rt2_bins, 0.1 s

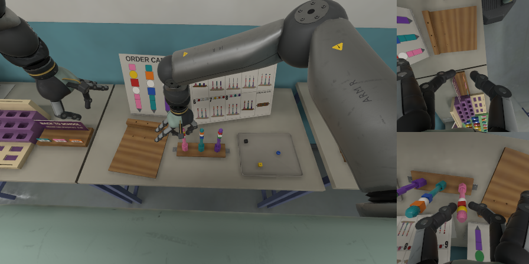R 479 80 161, -1 0 -100, -20 98 0, 22, tips 0 -21 144, 23 102 129, 0 18 146, -23 99 132. L 446 377 334, 0 -1 -100, -95 30 0, 27, tips 0 23 144, 23 -100 131, 0 -22 146, -23 -102 129. Base. Head 2 59. Camera 124 5 758, 52 2 -86, 4 -100 0

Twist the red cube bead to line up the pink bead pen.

0 128 128 128 128 128 128 220 128 127 128 128 127 129 128 129 127 128 127 129 128 128 128 128 128 128 200 128 128 128 128 128 128 128 128 128 128 128 128 128 128 128 128 128
